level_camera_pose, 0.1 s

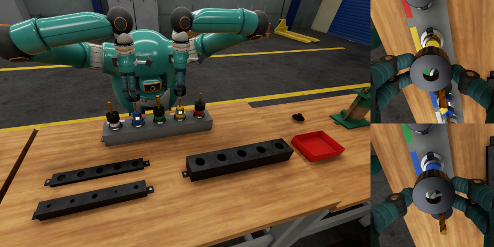R -183 342 591, 0 100 0, 10 0 -100, 38, tips 0 -27 145, 12 28 146, -12 27 146. L -10 342 637, -1 100 1, -1 1 -100, 37, tips 0 28 145, 12 -27 146, -12 -27 146. Base. Camera 549, 2 63 78, 100 -3 0
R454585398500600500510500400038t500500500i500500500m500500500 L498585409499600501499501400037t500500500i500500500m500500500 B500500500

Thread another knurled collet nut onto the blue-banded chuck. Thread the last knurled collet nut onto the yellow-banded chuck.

R454591398500600500510500400023t500530488i500476493m500476492 L498591409499600501499501400022t500471488i500524492m500524492
